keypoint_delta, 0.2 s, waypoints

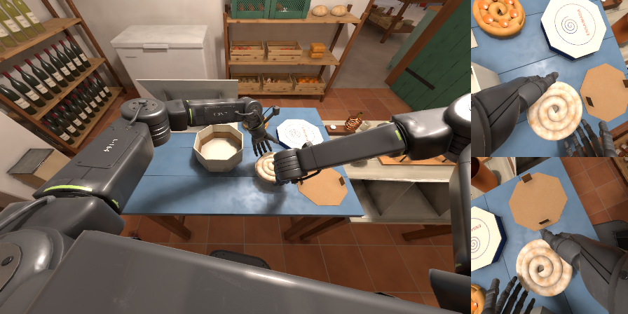R 161 487 318, -16 54 82, 48 77 -42, 24, tips 58 73 72, 27 106 94, 4 115 99, -18 108 94, -38 89 83. L 141 486 367, 48 55 -69, -3 -77 -64, 24, tips 58 -74 73, 27 -106 94, 4 -116 98, -17 -109 93, -38 -90 83. Base. Camera 599, 0 81 59, 100 0 0

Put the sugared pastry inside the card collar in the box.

R502458503483485501479481512t500501500i500499500m500493504r502493505l500499500 L481458505517485504515482494t500500500i500500500m500508505r501509505l501500499 B500500500
